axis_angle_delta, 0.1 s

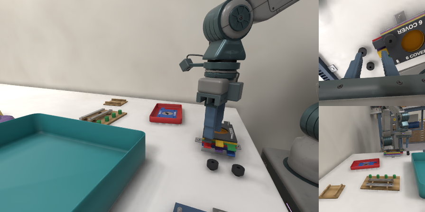R 388 171 83, -1 -1 -100, -37 -93 1, 37. Base. Camera 416 521 231, 28 -92 -28, -96 -29 2

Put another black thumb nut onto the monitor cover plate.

position: -0.4 2.6 -0.9; rotation: 0.01 0.01 1.00 31.0; gripper: 3.8
base: 0.0 0.0 0.0
